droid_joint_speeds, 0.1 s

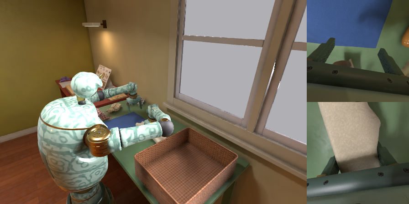R joints 100 22 -100 91 -109 79 -45, 518 -29 89, 3 23 -97, 100 0 3, 71. L joints 83 40 -61 94 121 -132 1, 552 232 155, 10 1 -100, 99 -9 9, 99. Torso joints 284. Base. Camera -99 -850 819, 56 71 -43, 79 -62 0

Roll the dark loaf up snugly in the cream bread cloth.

[0.00, 0.00, 0.00, 0.00, 0.00, 0.00, 0.00, 0.37, 0.00, 0.00, 0.00, 0.00, 0.00, 0.00, 0.00, 0.10, 0.000, 0.000, 0.000, 0.00]
